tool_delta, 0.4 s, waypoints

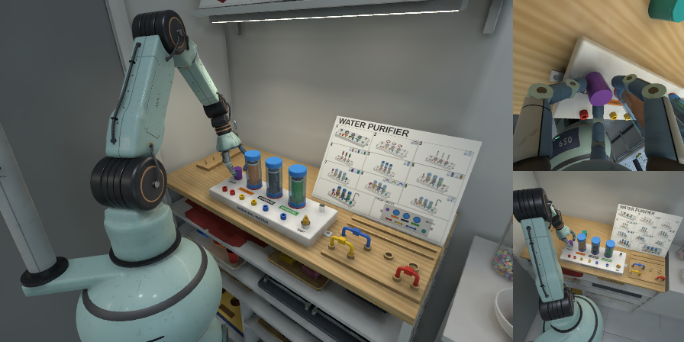R -102 517 961, 25 95 -21, 68 -32 -66, 40, tips 0 -27 145, 26 14 146, -24 13 145. Base. Camera 591, -3 48 88, 100 5 0

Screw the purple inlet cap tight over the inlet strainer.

R500500499500500397504t500497501i500500500m498502501 B500500500
